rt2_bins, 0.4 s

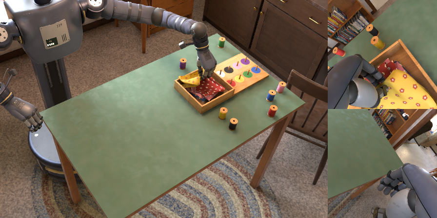R 472 -275 173, 7 5 -100, 81 57 9, 29, tips 15 25 124, 21 69 125, 4 69 125, -13 70 121, -27 72 110. L 585 494 118, -17 0 -99, -99 -1 17, 0, tips 16 -48 121, 19 -60 126, 3 -56 125, -12 -51 122, -27 -53 109. Base. Camera 1472 -431 1310, -51 41 -75, 59 81 4

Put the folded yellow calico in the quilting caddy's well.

0 128 128 128 128 128 128 177 128 128 128 128 128 128 128 128 128 128 128 128 128 128 128 150 127 114 127 135 128 255 128 128 128 128 128 128 128 128 128 128 128 128 128 128 128 128 128 128
